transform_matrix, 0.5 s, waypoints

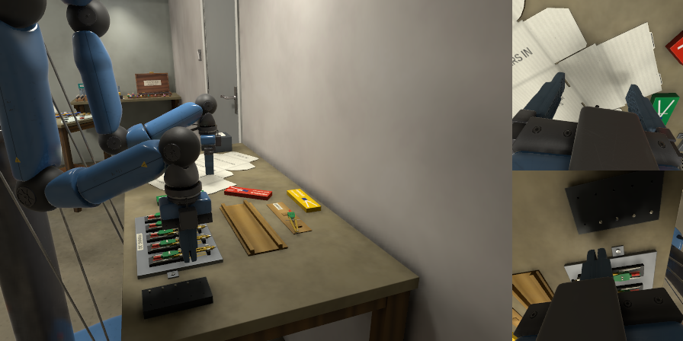R 358 -301 58, 0 0 -100, -98 -20 0, 3. L 400 286 57, 0 0 -100, 0 -100 0, 94. Base. Camera 420 -941 441, 11 94 -31, 99 -13 -2
right matrix: 0.200 -0.980 0.004 0.358 -0.980 -0.200 -0.002 -0.301 0.003 -0.003 -1.000 0.058; gripper: 0.003
left matrix: 1.000 0.000 -0.001 0.400 0.000 -1.000 0.000 0.286 -0.001 0.000 -1.000 0.057; gripper: 0.094
base: 0.000 0.000 0.000

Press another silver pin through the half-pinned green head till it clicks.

right matrix: 0.202 -0.979 0.000 0.311 -0.979 -0.202 0.003 -0.196 -0.003 0.000 -1.000 0.058; gripper: 0.000
left matrix: 1.000 0.000 0.000 0.400 0.000 -1.000 0.000 0.287 0.000 0.000 -1.000 0.057
base: 0.000 0.000 -0.001
